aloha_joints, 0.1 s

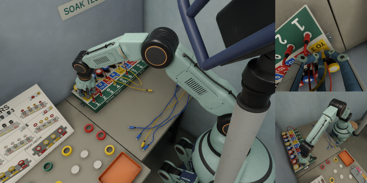R joints -19 37 72 -10 45 -3, 618 198 54, 26 2 -96, 86 46 24, 3, tips 0 -6 145, 13 10 148, -5 3 144. Torso joints 169. Base. Camera -1 489 781, 43 -49 -76, -77 -64 -3
[-0.329, 0.652, 1.264, -0.175, 0.791, -0.054, 0.02, 0.000, -0.006, 0.145, 0.013, 0.010, 0.148, -0.005, 0.003, 0.144, 0.169, 0.000, 0.000, 0.000]

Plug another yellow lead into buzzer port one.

[-0.330, 0.648, 1.267, -0.173, 0.789, -0.055, 0.05, 0.000, 0.005, 0.138, -0.009, -0.005, 0.133, 0.009, -0.005, 0.134, 0.169, 0.000, 0.000, 0.000]
